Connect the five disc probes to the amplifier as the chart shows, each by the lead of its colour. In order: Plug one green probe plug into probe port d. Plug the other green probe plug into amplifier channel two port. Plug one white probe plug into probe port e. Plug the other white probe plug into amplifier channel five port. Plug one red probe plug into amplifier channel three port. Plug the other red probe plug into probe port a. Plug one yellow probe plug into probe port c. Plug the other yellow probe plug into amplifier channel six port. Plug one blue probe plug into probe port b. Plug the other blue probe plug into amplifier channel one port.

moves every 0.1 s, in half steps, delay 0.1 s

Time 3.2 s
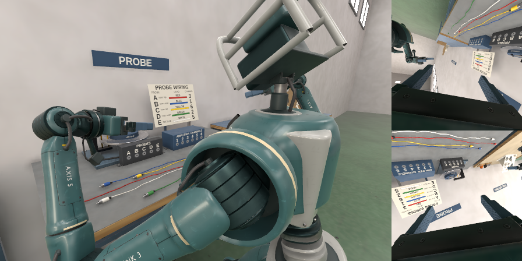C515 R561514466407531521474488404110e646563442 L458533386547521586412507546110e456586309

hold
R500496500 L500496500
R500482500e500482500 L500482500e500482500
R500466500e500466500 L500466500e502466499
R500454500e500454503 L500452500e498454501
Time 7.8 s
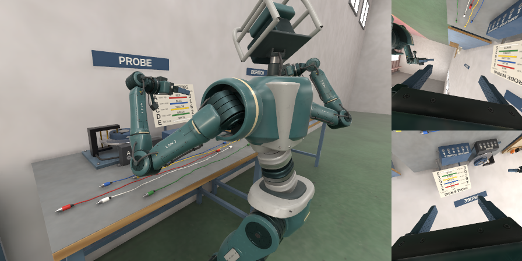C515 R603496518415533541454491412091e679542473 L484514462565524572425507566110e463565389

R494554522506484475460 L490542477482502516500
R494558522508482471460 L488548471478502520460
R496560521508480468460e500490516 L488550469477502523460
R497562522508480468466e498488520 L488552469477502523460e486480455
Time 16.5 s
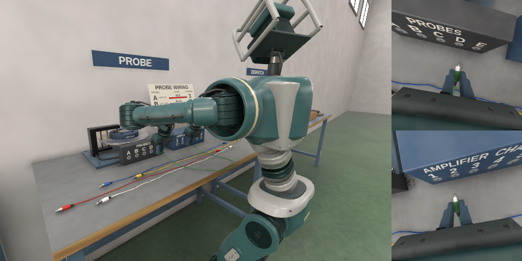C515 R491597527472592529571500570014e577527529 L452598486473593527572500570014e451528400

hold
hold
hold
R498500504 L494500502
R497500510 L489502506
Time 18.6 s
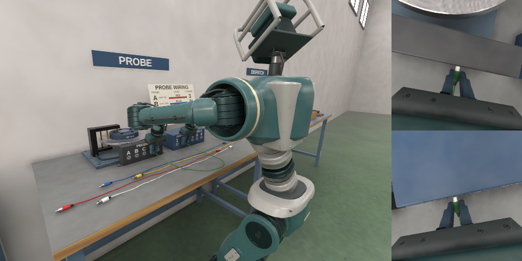C515 R484599538473592527571500570014e571529526 L442600494475594525571500570014e454531408

R503500498 L503500500
hold
hold
R502500499499500498512 L501500502500500500512
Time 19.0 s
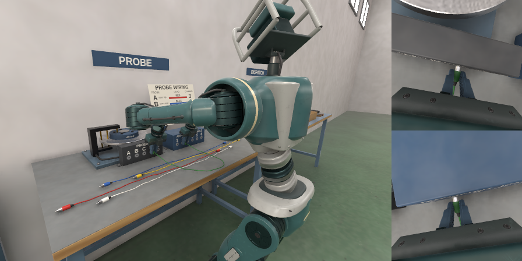C515 R484599538472592528571500570014e572529526 L442600494474593526571500570014e453530407

hold
hold
hold
R502498499 L502498499
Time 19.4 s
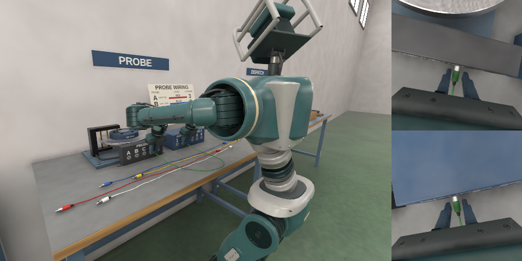C515 R484599537472592528571500570026e572529526 L442600494474593526571500570026e454530407

R505492496 L503490495
R509482493 L507478489
R519466485 L514458476
R529452482500504500500 L519444462500496500500
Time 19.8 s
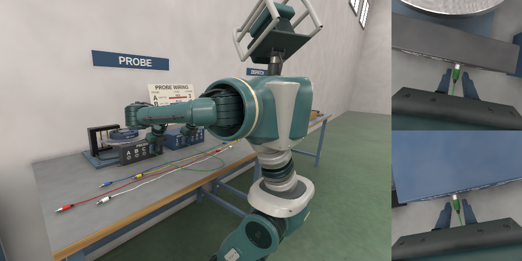C515 R485597536472592528571500570026e573528527 L443598493474593526571500570026e453529405

R542448485500518500500 L511442443500482500500
R553454489500530500500 L502454428500470500500
R556466497502534499500 L490472422500464500500
R558478503502536499500 L482486422500462500500
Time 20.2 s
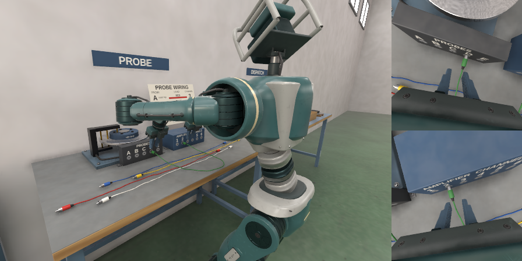C515 R494587533476592531579500561026e580522530 L446586481471593524562500578026e449523395

R560488509499536498500 L478494423497460500500
R560494512499536498500 L476498424497460500500
R561496513500536500500 L476500424500462500500
R561498513500534500500 L476500424500462500500
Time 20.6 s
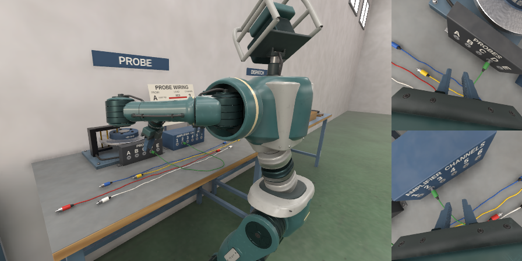C515 R507583534485592536593500538026e587520533 L441584465465593514537501593026e447522384

R561498513500534500500 L478498426498462501500
R561498513499536498500 L478498426498462501500
R560498512499536498500 L478500426500462500500
R560498512502536499500 L476500424500460500500
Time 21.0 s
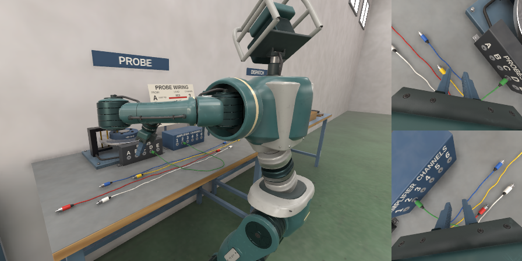C515 R521583537495592539599500512026e595520534 L436584448461592503509501600026e447522373

R560498512502536499500 L478498423500460500500
R563500512500534500500 L479498425500462500500
R561498510500534500500e536494504 L481498426498462501500
R560498512499536498500 L481498426498462501500
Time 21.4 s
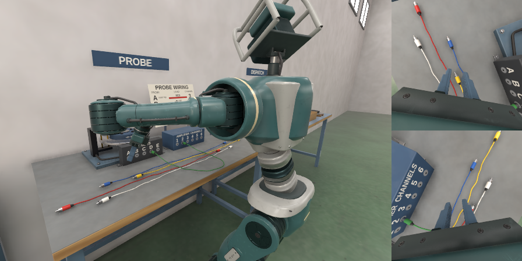C515 R534582539506592539599500485026e603520535 L431583432462592492480500598026e449522362

R560498512499536498500 L479498425500462500500
R561500510500534500500 L479500425500462500500
R560504509500534500500 L479500425500462500500
R559510510502536499500 L481502426500462500500
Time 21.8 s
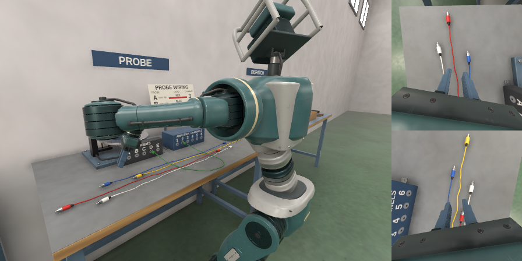C515 R547582542516592536591500460026e611519535 L427583415465592481452500588026e452522352

R553522509502536499500 L482510428498462501500
R546534507500534500500 L483524432498462501500
R532544505500530500500 L485542448500468500500
R518548501499522498500 L491556466500474500500e500504500
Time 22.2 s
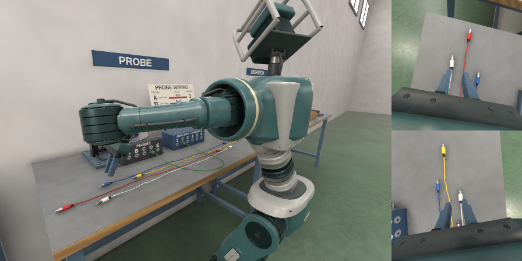C515 R559586543525592531577500437026e618521534 L423585400472591471429500571026e455522344

R507542499499512498500 L495550484
R502528499500506500500 L498532497500494500500
R500514500 L502516499500498500500
hold
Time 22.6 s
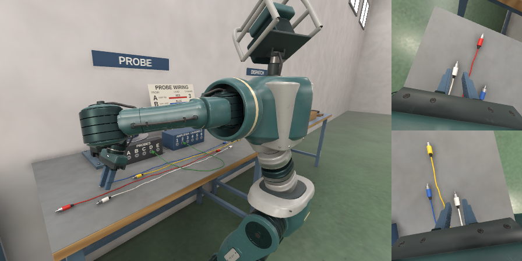C515 R562595543529592528570499428026e618525534 L421595395476591468421500561026e455523344

hold
hold
R501504502 L500506500
R502510506 L499512498500502500500
R505524509 L496524495500504500500
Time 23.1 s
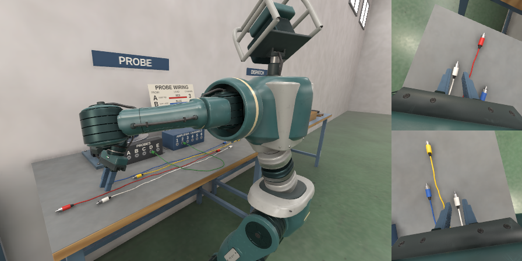C515 R562596544529592528570500428026e618525534 L421596395475591468421500561026e455523344

R506534508 L493534495500504500500
R505538506 L495538497
R502536503 L499536498500502500500
R503530500 L499528498
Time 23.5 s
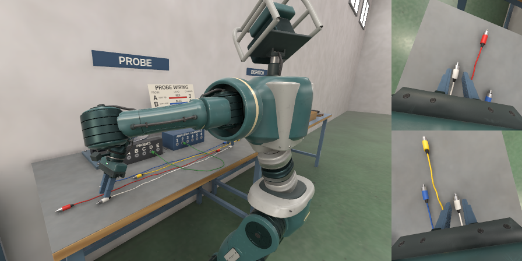C515 R563602546529592528570500428026e617528534 L421603394475591468422500563026e455525345

R501518502 L500518500
L500508500
R500502500
hold
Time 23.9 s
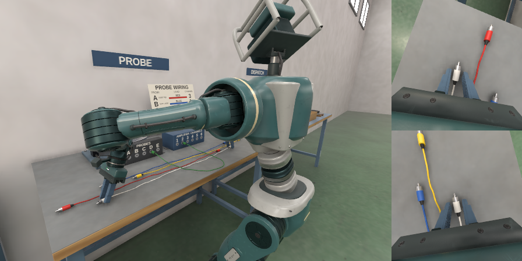C515 R563607546529592528570500428026e617529534 L420607394474591468423500563026e455526346

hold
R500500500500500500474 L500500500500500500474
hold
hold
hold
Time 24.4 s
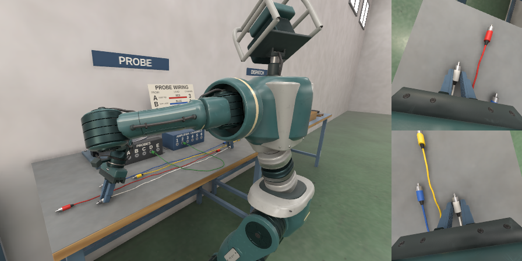C515 R563607546529592528570500428015e617529534 L420607394474591468423500563015e455526346

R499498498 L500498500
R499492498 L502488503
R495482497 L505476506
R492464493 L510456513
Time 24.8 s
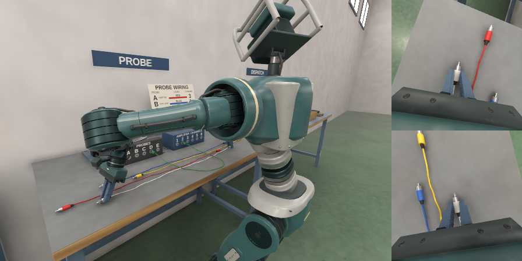C515 R563606546529592528570500428014e617529534 L421606394474591469423500563014e455526346

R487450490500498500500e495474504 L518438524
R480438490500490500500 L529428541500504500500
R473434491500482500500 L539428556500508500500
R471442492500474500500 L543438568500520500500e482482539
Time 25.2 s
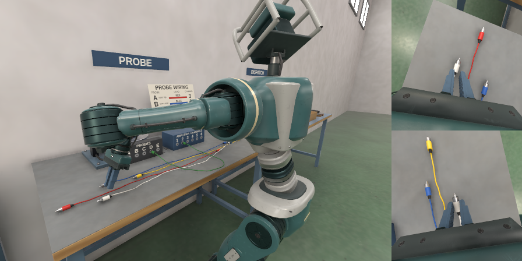C515 R560596544528592529572500431015e616524535 L425594399474592469423500564008e454524346

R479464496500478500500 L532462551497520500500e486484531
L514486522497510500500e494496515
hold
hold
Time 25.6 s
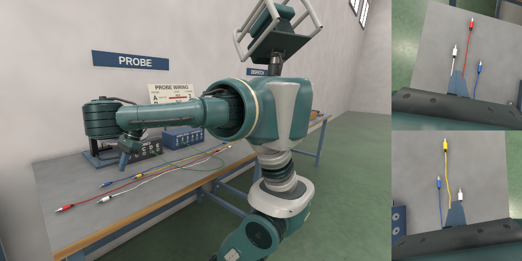C515 R555588543523592532581500441000e615521535 L431585410470591472431500573000e452521351

hold
R504504502500504500526 L494504492500498500526
R507508502500510500500 L487508480
R512514506500518500500 L474516464500496500500
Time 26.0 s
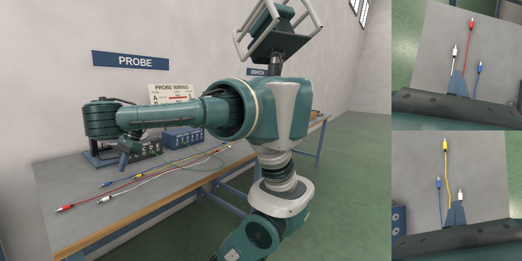C515 R556588543524592532580500440004e615521535 L431585409471591472431500572003e452521351

R515520509500524500500 L465522451500492500500
R517524509500528500500 L462532448500492500500
R516524508500526500500 L466536453501492502500
R511520504500520500500 L478534469
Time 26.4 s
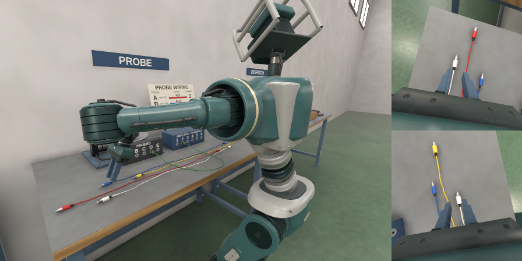C515 R559592544529592528569500428026e616523535 L424590400472591470428500569026e455522345

R504514502500512500500 L492526486500498500500
R500508500
hold
L501500502
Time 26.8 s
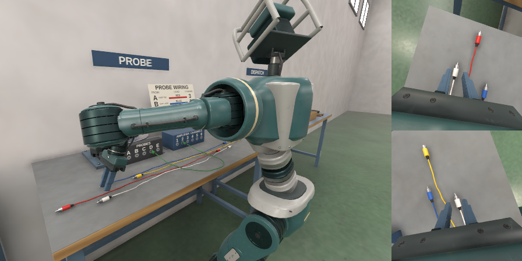C515 R560595545531592524561500421026e615525535 L421596395473591470426500567026e456523343

hold
hold
R501504502 L500504500
R501508502500496500500 L499508498
R501514502500492500500 L498516497
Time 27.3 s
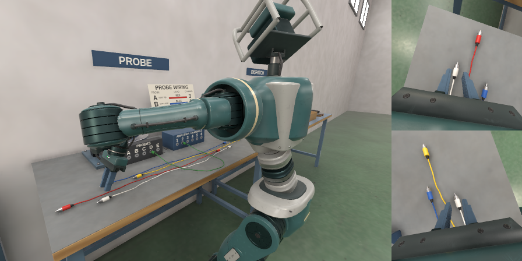C515 R560596545531592525562500421026e615525535 L421596395473591470426500567026e455523343

R501520502500490500500 L498522497500502500500
R501526502500488500500 L496530498500504500500
R502530503500488500500 L496534498
R502532503500492500500 L498532497
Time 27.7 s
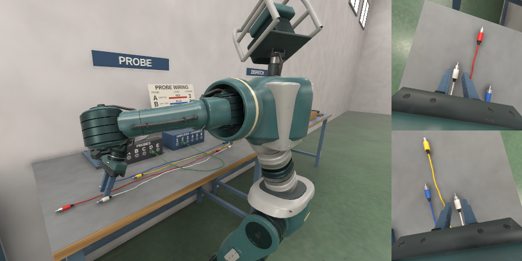C515 R561601545529592527568500427026e616526535 L420602395472591470427500568026e455524344

R501530502 L499526498
R500522500 L500518500
R502512499 L500510500
R501506502 L500504500
